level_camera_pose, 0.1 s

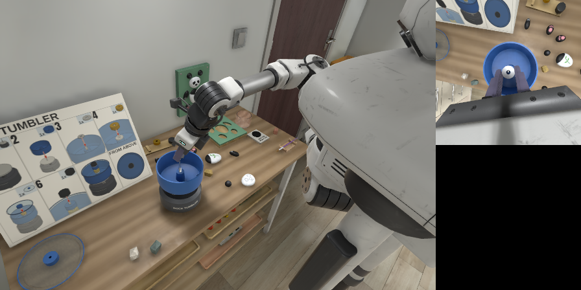R -72 468 522, -36 92 17, 42 0 91, 26. Base. Camera 671, 5 63 77, 100 -8 0
R482617381464592517542500591026 B500500500

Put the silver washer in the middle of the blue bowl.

R482620380464592517542500591024
